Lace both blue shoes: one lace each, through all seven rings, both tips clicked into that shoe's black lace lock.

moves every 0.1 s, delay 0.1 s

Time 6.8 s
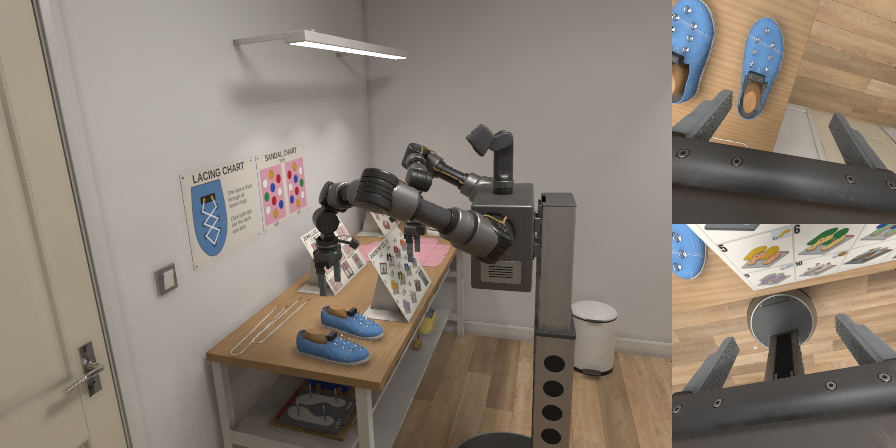C514 R564649690500600500536500593110e578563747 L486641604500600500464500407110e522557556

hold
R500497500 L500497500
R500491500e500491500 L500491500e500491500
R500482500e500482500 L500482500e500482500
R501475500e500475500 L501475500e500475500
R501471500e502473500 L501471500e501474500
R501472500e502473500 L501471500e501475500
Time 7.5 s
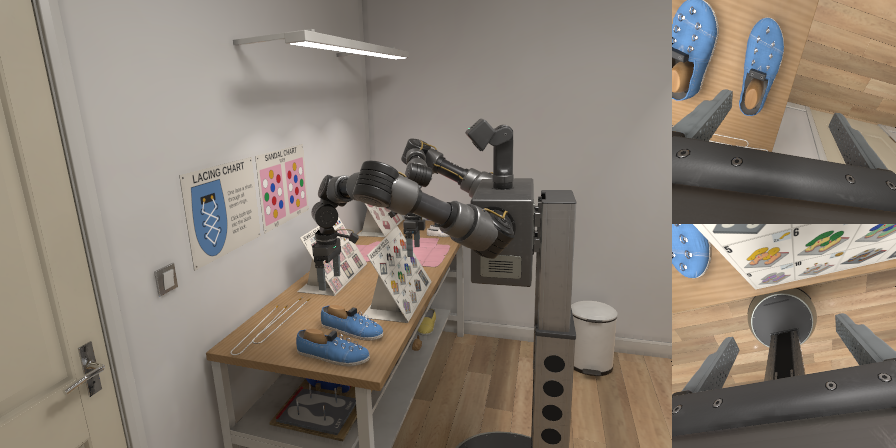C514 R564643690500600500536500593110e578557747 L486635604500600500464500407110e522551556

R500475500e501476500 L500474500e501476500
R500479500e499479500 L500479500e500478500
R500479500e499479500 L500480500e500478500
R500481500e498480500 L500482500e499479500
R500488500e497486500 L500488500e498485500
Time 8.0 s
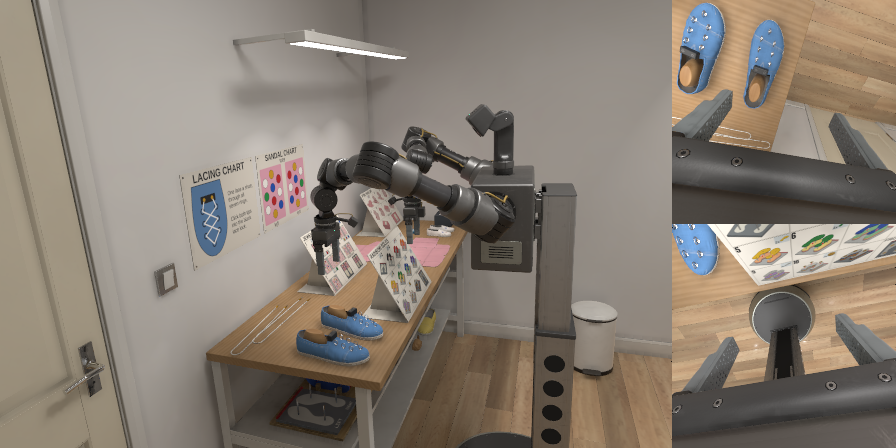C514 R564632690500600500536500593110e578545747 L486624604500600500464500407110e523539556

hold
hold
hold
hold
hold
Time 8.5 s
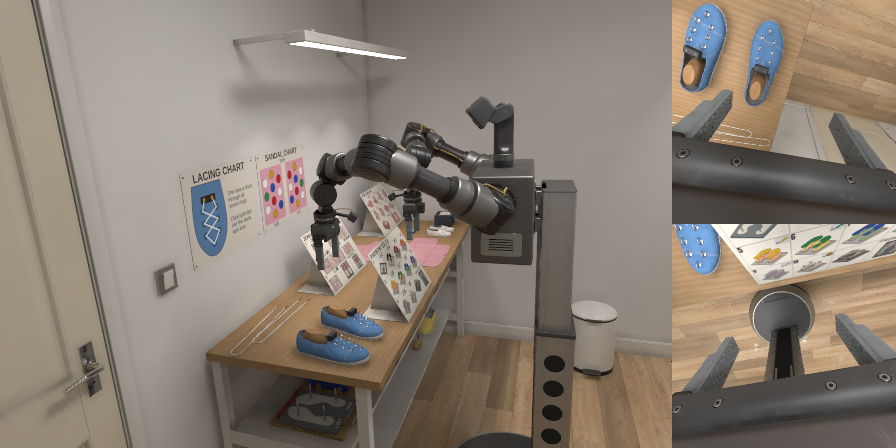C514 R564628690500600500536500593110e577542747 L486620604500600500464500407110e522536556

B500500499
B501500494
B502500485
B504500474
R500500502 B505500463
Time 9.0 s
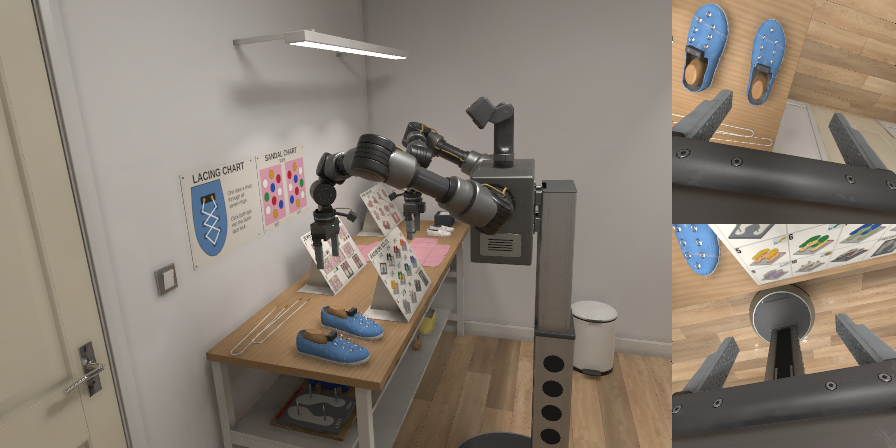C514 R565628691500600500538500593110e579542748 L485620607500600500462500407110e521536558

L500499503 B507500453
R501500502 L500499503 B508500444
B510499436
R501500501 B511499429
L501500501 B511499424
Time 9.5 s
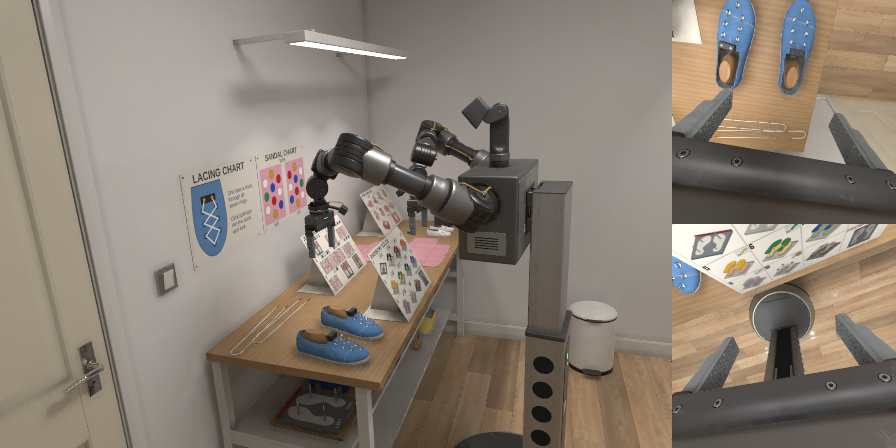C514 R572628703500600500551500586110e597542759 L480620632500600500449500414110e506536582

L501500502 B511499420
B512499417
B513499416
B513499415
B512499416
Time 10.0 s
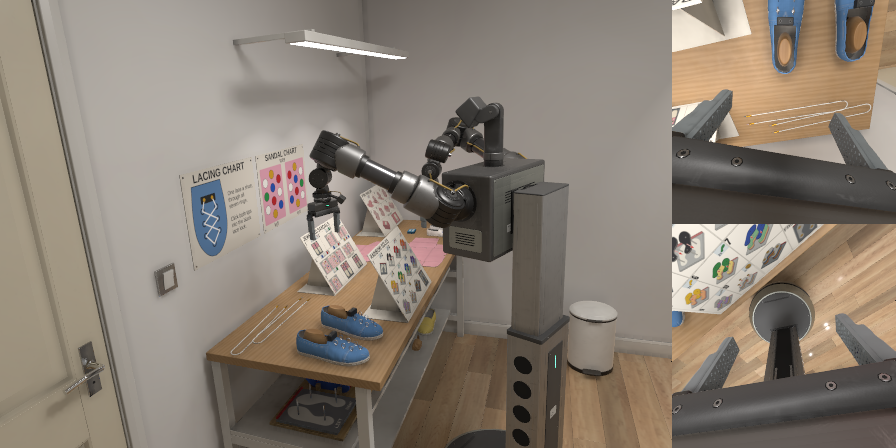C514 R589628723500600500573500568110e629542770 L482620680500600500427500431110e492536626

B512499419
B511499424
B511499428
L500499499 B510499435
B509499443
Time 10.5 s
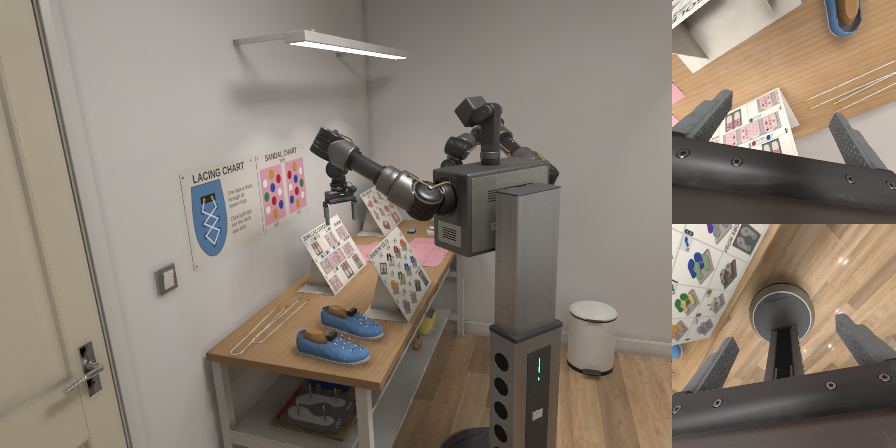C514 R614628739500600500591500542110e663542771 L499620731500600500410500457110e491536671

L499500499 B507500452
B506500461
B504500471
L499499498 B502500482
R499500499 B501500491
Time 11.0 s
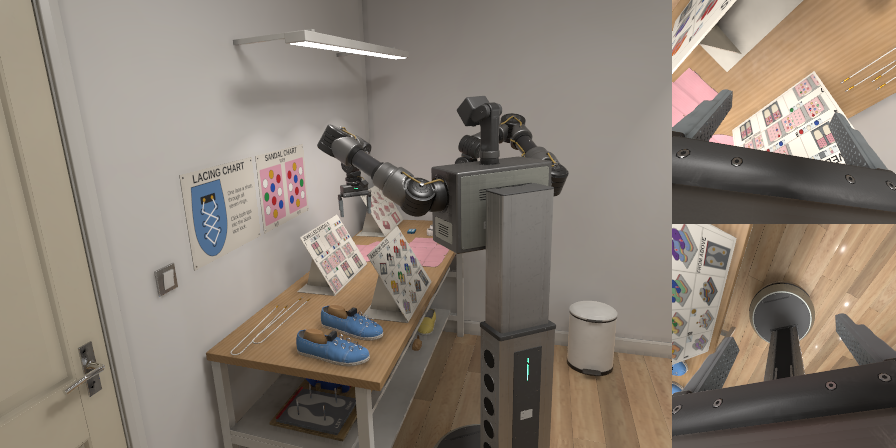C514 R629628743500600500596500527110e682542767 L513620755500600500404500473110e496536696

R498500499 L498500498
hold
L499500499
hold
hold
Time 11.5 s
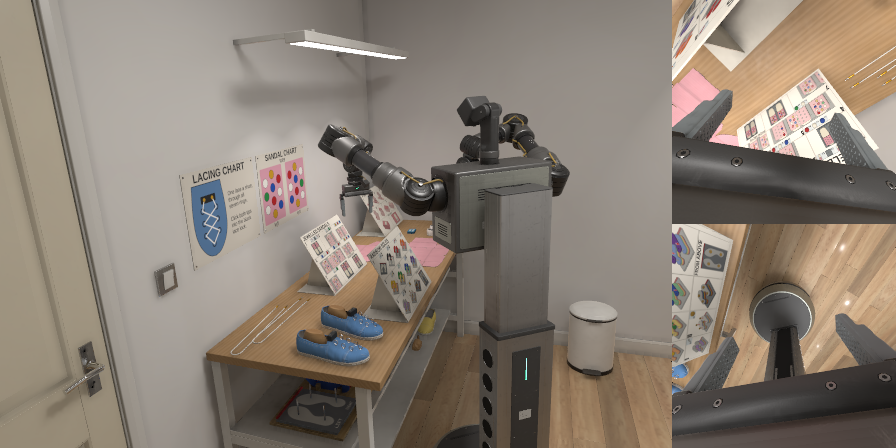C514 R630628743500600500597500526110e684542766 L514620756500600500403500474110e496536698

hold
hold
hold
L491510498503515500460
L482520495505530501460
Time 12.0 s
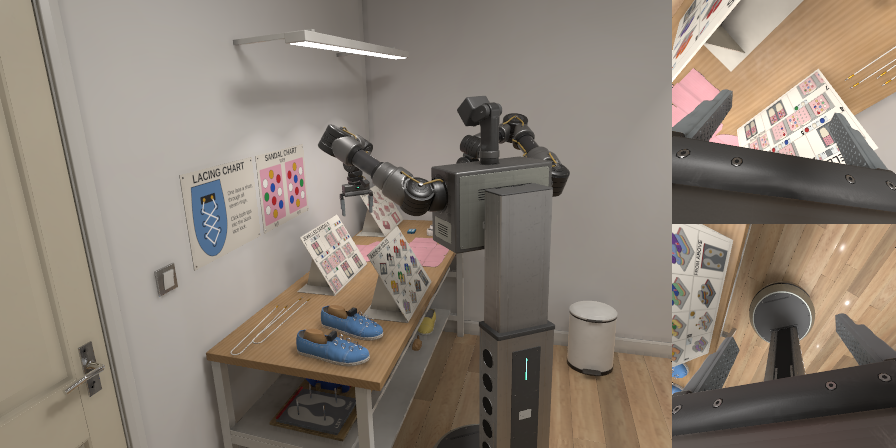C514 R630628743500600500597500526110e684542766 L514620756500600500403500475110e496536698

L475530492507543501460e473522479
L472532492508547501460e468531476
L471534491509550502460e467536474
L471533492509550504460e469538472
L472533492509550505461e473538472
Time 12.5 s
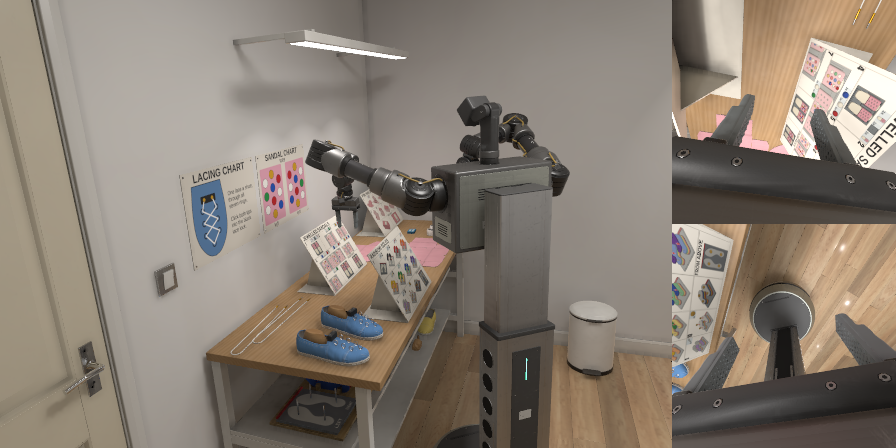C514 R629628743500600500597500526110e684542766 L502634753503599512412496548057e484547689

L472533492510549506500e476537470
L472533492511549508500e480531469
L471534491511550509500e482532468
L471533491511550511500e486531472
L472533491511549511500e488529472
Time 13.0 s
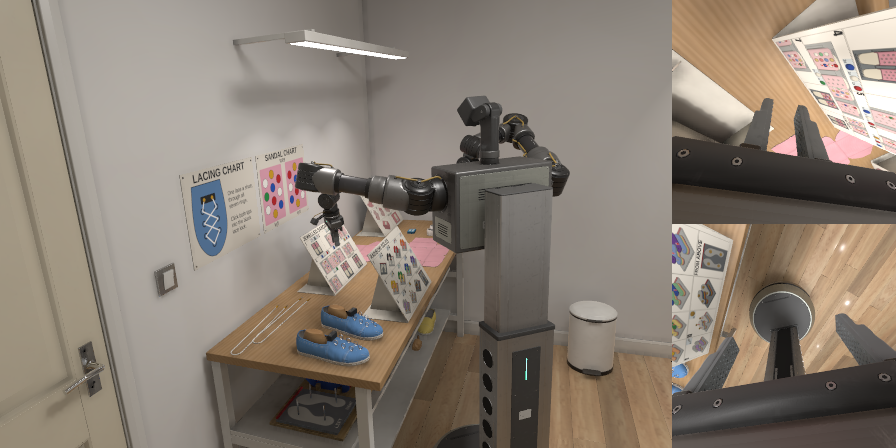C514 R630628743500600500597500526110e684542766 L489649749506597524469479593025e473564675

L472532492512548513500e490527472
L472533492513548514500e492522473
L472532492514547516500e495523478
L471532492514547517500e496523480
L471533491514547518500e497519484
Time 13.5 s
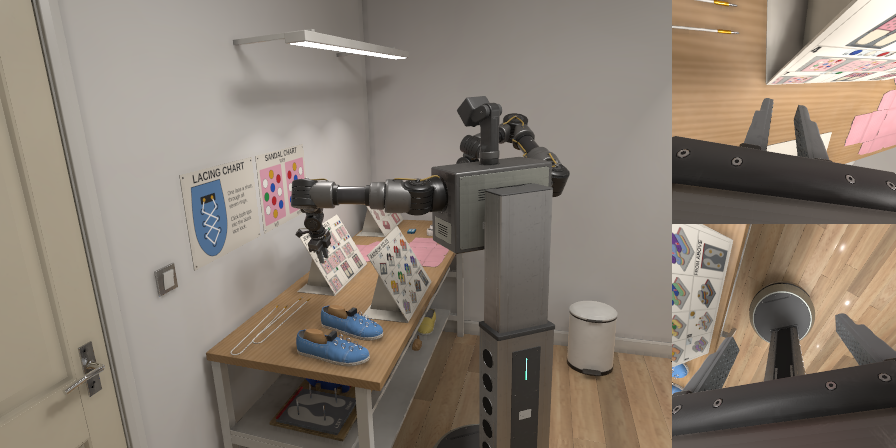C514 R630628743500600500597500526110e684542766 L475665746511593536550463579025e468576663

L471533491514546519500e498519488
L472533491515545520500e498520491
L472533492515544521500e501521493
L473533492515544522500e502521498
L474534492515541521500e502523506
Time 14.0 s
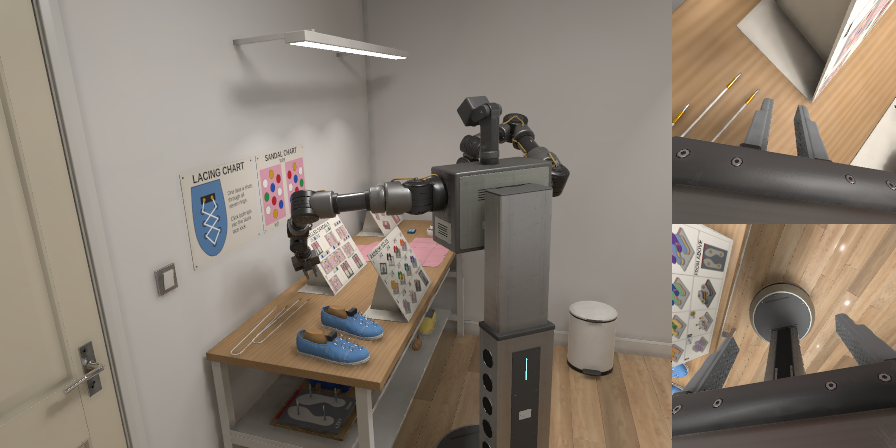C514 R630628743500600500597500526110e684542766 L459683741515586549598481503025e467586658

L483531495511529515500
L491527497506516508500
L498516500503506503500
hold
L501500501
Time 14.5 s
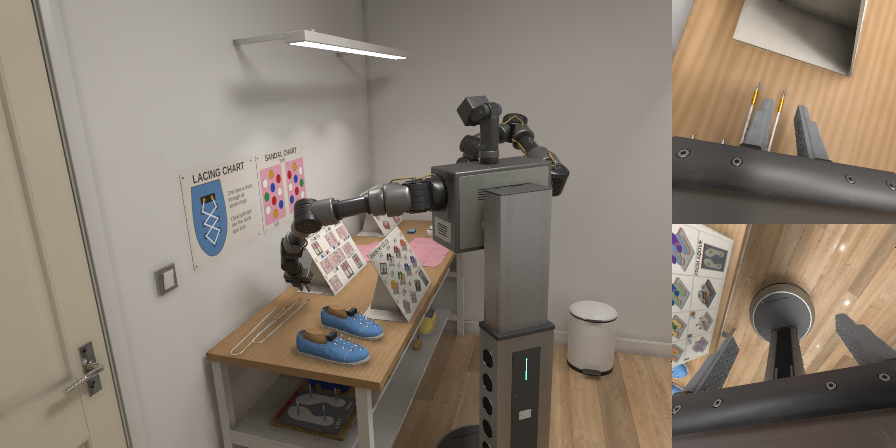C514 R630628744500600500597500526110e684542766 L453696739519582554594500467025e469595661

hold
hold
hold
hold
hold
hold
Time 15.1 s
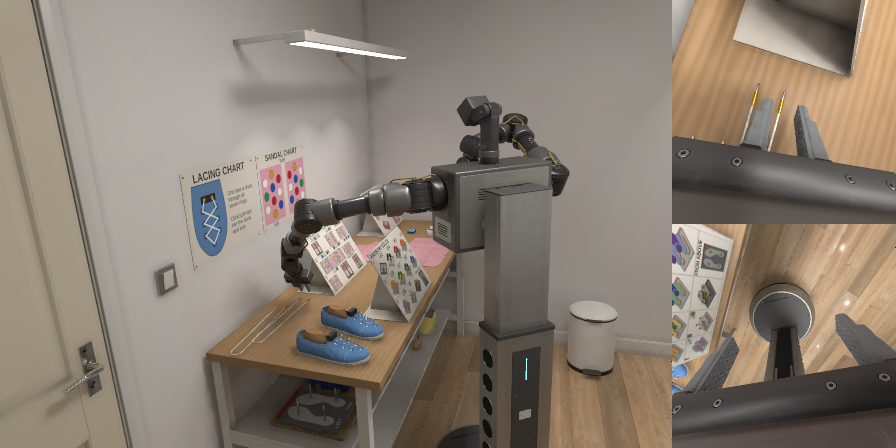C514 R630628743500600500597500526110e684542766 L453696739519582555595500467025e469595661

L502508505499502500496
L503517509499504500500
L504526512500505500500
L503527511500504500500
L503523507500503500500
L502516503
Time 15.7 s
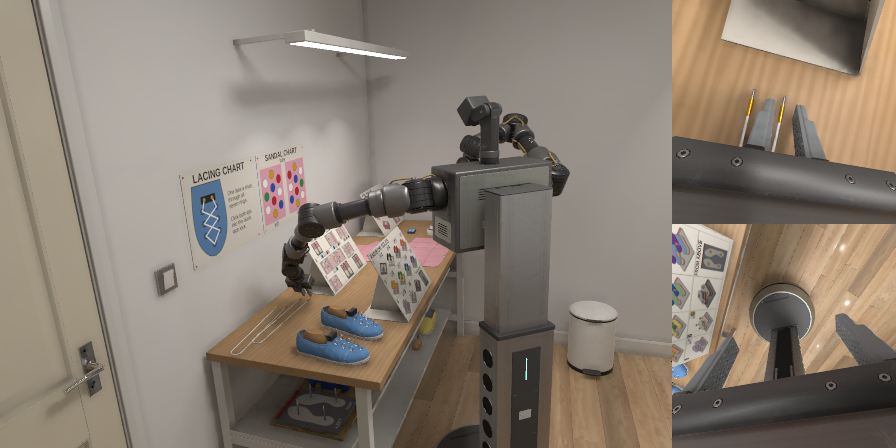C514 R630628744500600500597500526110e684542766 L454704743522582553593500462021e472602669

L501509499
L501503499500500501479
hold
L500500500
hold
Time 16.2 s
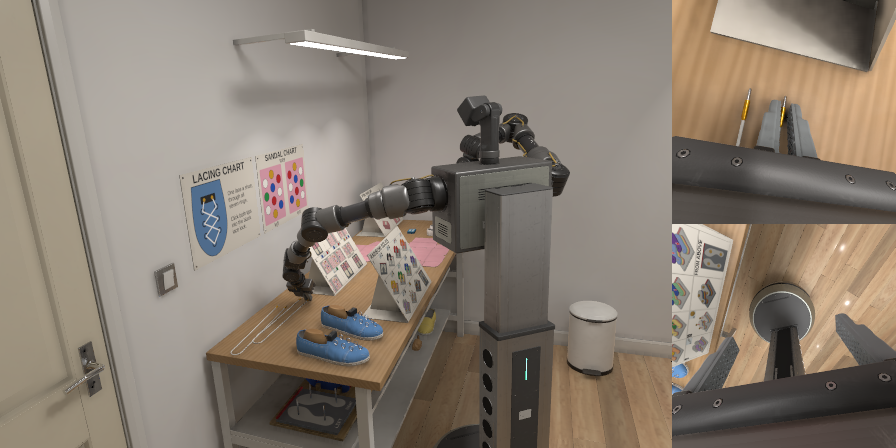C514 R630628743500600500597500526110e684542766 L455708744522582553592500461008e473606672

hold
hold
hold
hold
hold
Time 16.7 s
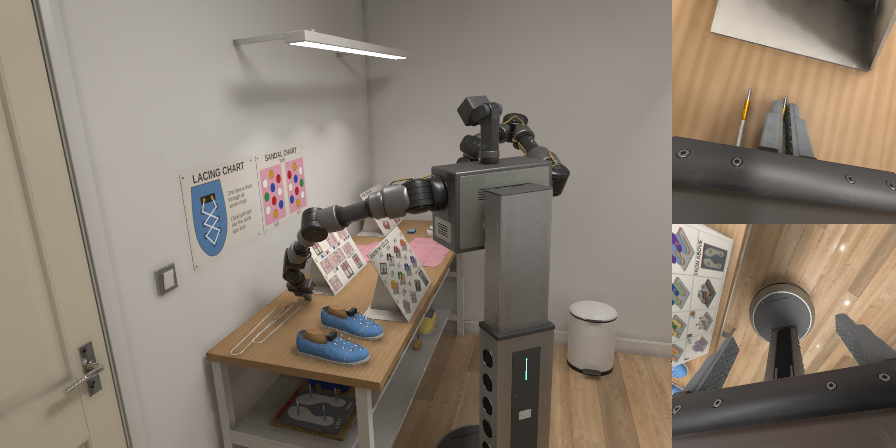C514 R630628743500600500597500526110e684542766 L455708744522582553592500461005e473606672

hold
L500485501
L500468501499500500500
L501444501496499503500
R500501501500502500460 L503418502493498506500
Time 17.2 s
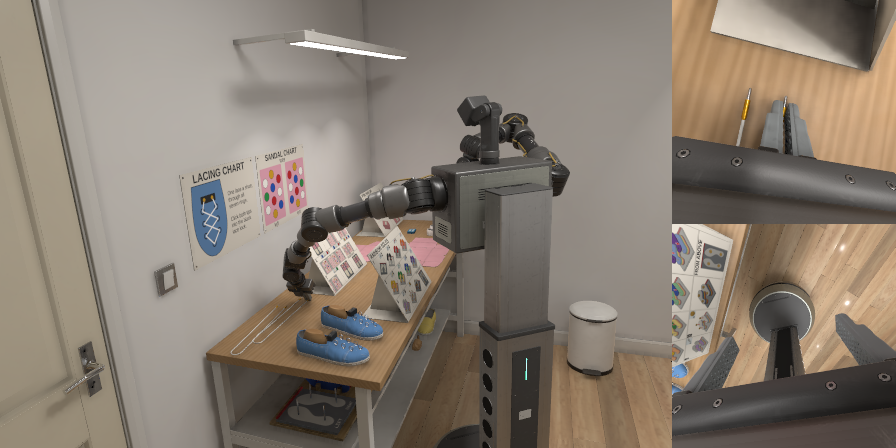C514 R630628743500600500597500526110e684542766 L455709744522582552592500461005e473606672

R498503503500511500460e499494497 L505391502489496510500e480418465
R500500500500500500460e500500500 L500500500500500500500
R500500500500499500460
R501500500500499500460
R501500500500499500460
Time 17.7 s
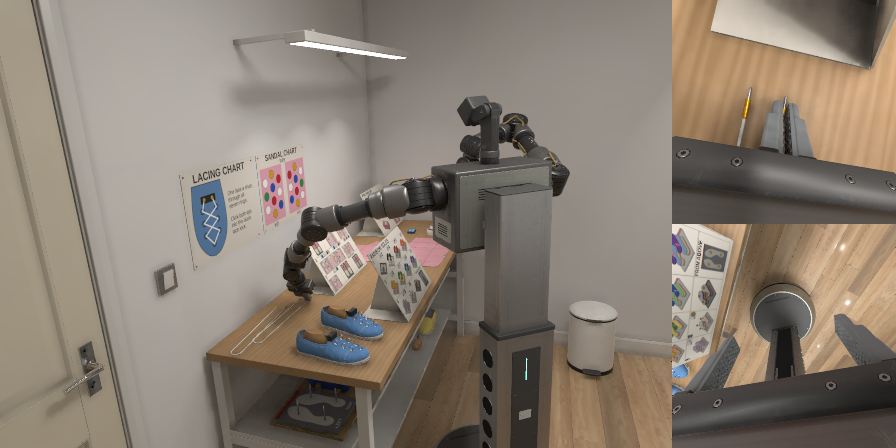C514 R630628743500600500597500525107e684542766 L455709743521583552592502460004e473606671

R502499499500499500460
R501500500500500500468
R500499500500500500500
hold
L500496500
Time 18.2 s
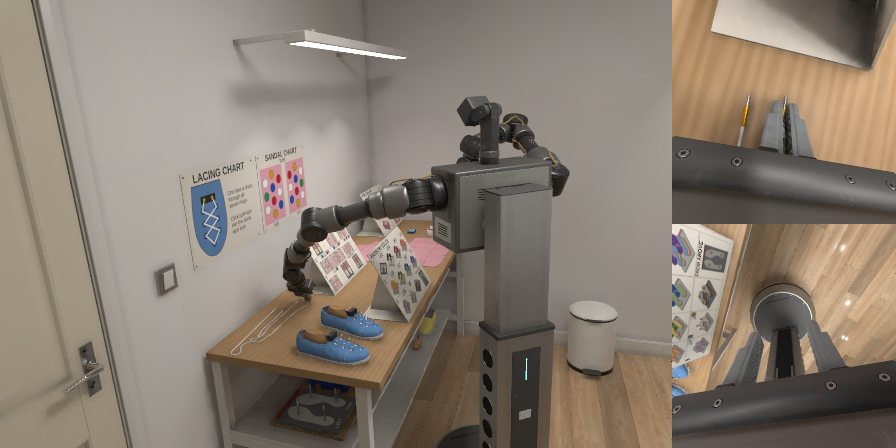C514 R629628744500600500597500525050e684542766 L455709744522583552592501461005e473606671

L500490500
L500482500
L501476500499500500500
R501500499 L502470500498500502500
L502466500496499503500
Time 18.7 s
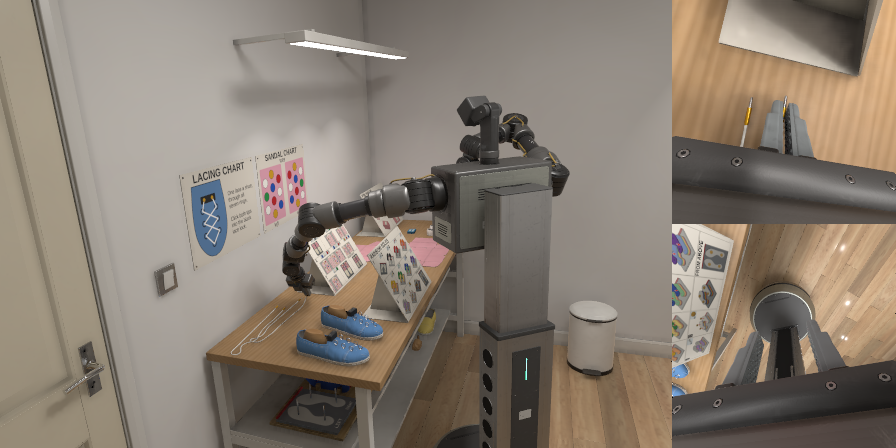C514 R629628744500600500597500525050e684542766 L455701744521583552592501461005e471601669

L503461500495498505500
L503456500494498506500
L504452500493498507500
L504452500493498507500
L504452501494497508500
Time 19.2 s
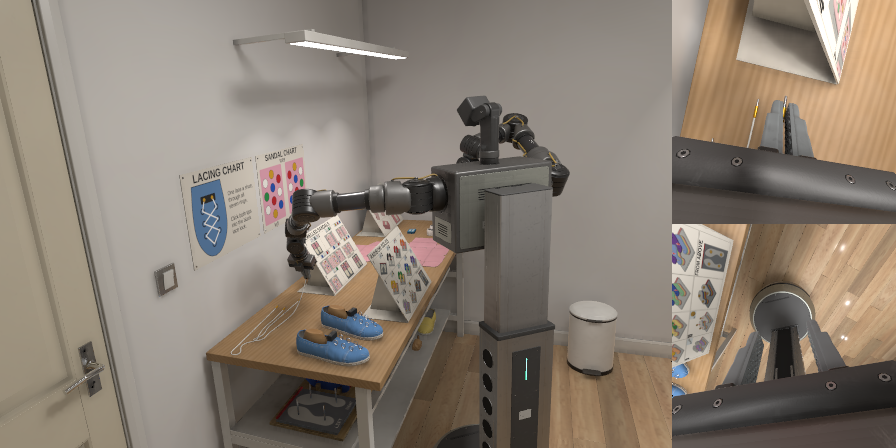C514 R630628743500600500597500525050e684542766 L456681743511589545593507464005e468586663

L503453500496497509500
L502451500497497510500
L502452500497497510500
L502451501498497510500
L502452501499497511500
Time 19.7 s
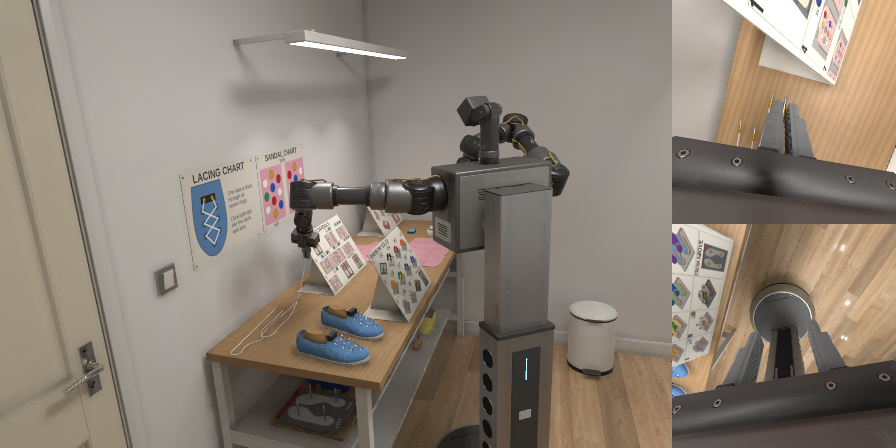C514 R630628743500600500597500525050e684542766 L457658743495591540592520467005e467576657

L502451501499497511500
L502451501499496511500
L503450501500496511500
L503450501500497511500e504477504
L503450501501497510500e505474505
